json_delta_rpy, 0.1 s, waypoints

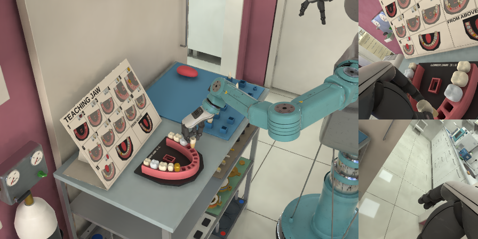R 400 -330 272, 0 0 -100, 98 -20 0, 96, tips 15 -12 123, 21 106 124, 4 106 125. L 469 517 108, -1 -1 -100, -52 -86 1, 9, tips 15 -28 125, 15 -62 126, 7 -44 66. Base. Camera -174 1494 1133, 45 -63 -63, -81 -59 1

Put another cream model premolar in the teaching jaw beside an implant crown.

{"right": {"position": {"x": 0.2, "y": -0.5, "z": -0.2}, "rotation": {"roll": 0.0, "pitch": 0.0, "yaw": 0.2}}, "left": {"position": {"x": 0.3, "y": -0.2, "z": -28.4}, "rotation": {"roll": 0.3, "pitch": -0.3, "yaw": 1.5}, "grip": 0.00, "thumb": {"thumb_x": 0.2, "thumb_y": -6.1, "thumb_z": -1.2}, "index": {"index_x": 0.6, "index_y": 6.0, "index_z": -1.6}, "middle": {"middle_x": -0.1, "middle_y": 0.0, "middle_z": -0.2}}, "base": {"forward": 0.2, "left": 0.5, "turn_left": 0.0}}
